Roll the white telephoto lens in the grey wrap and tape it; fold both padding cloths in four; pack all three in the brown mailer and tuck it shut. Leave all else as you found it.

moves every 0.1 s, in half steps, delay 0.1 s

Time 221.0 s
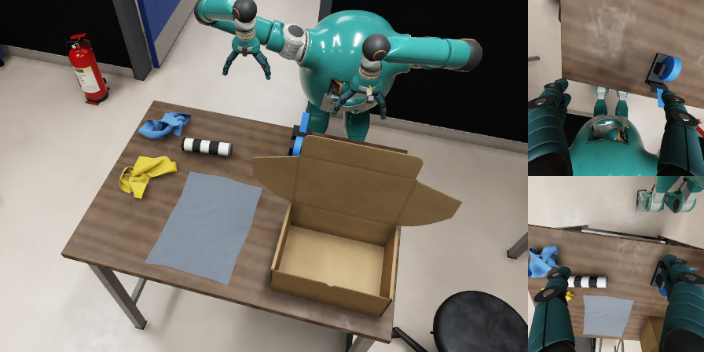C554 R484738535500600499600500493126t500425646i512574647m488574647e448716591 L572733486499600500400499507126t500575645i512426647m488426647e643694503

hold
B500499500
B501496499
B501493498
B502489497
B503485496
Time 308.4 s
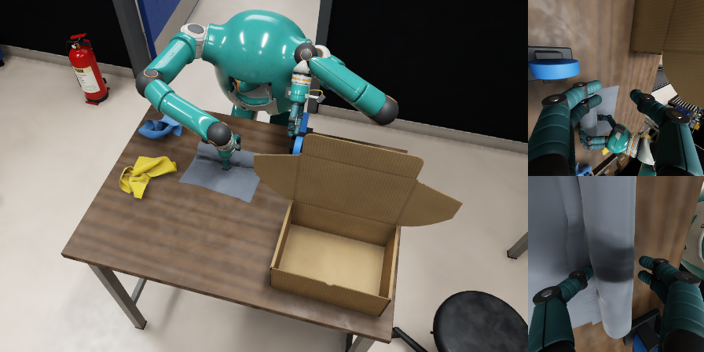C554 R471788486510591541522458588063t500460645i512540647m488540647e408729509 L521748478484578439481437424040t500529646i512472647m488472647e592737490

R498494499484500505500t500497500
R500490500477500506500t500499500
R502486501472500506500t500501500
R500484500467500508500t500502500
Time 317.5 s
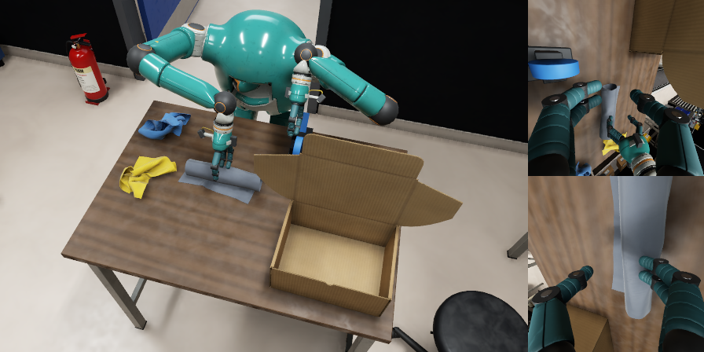C554 R463776459491593464528537589065t500459645i512540647m488541646e404711516 L521748478484578439481437424040t500529646i512472647m488472647e592737490

R494502477
R494506477
R493508474i500501500
R492510476
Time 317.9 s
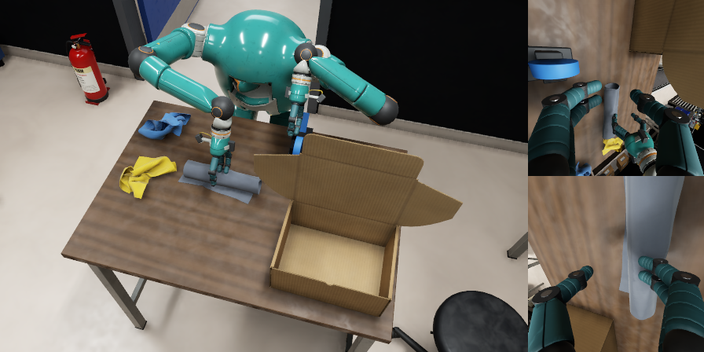C554 R462776454491593464528537589064t500459645i512539646m488540646e406713515 L521748478484578439481437424040t500529646i512472647m488472647e592737490

R493510478m500501501
R494512481i500503501m500501501
R495514484i500504501
R497514487i500505501m500503501
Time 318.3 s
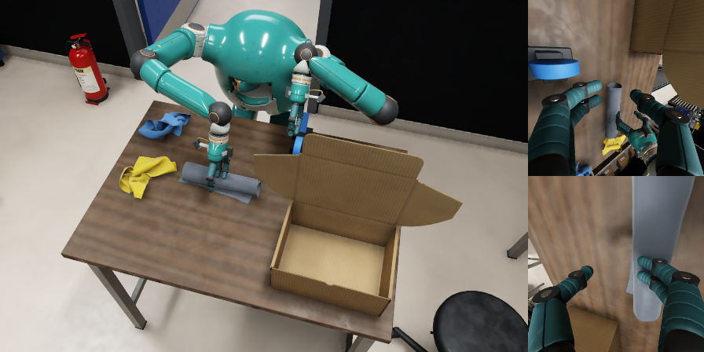C554 R460776449491593464529537589062t500459645i512537646m488538646e407715514 L521748478484578439481437424040t500529646i512472647m488472647e592737490

R497514492i500506501m500504501
R498512495i500507501m500505501
Ri500508501m500506501
Ri500508501m500506501
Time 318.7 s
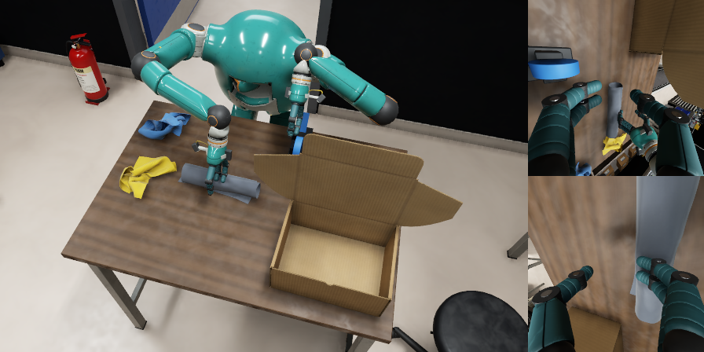C554 R460777447491593464528537589061t500459645i512537646m488537647e407716514 L521748478484578439481437424040t500529646i512472647m488472647e592737490

Ri500509500m500506500
Rm500507500
hold
Ri500509500
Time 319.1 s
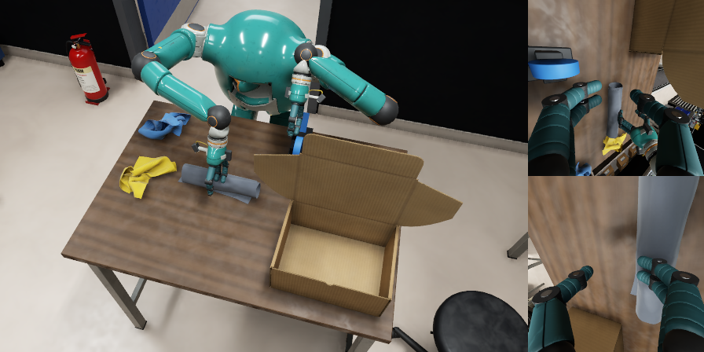C554 R460777447491593464528537589063t500459645i512538646m488538647e407716513 L521748478484578439481437424040t500529646i512472647m488472647e592737490

R501504503i500509501m500507500
R500496504
R501488507i500508501
R503484513
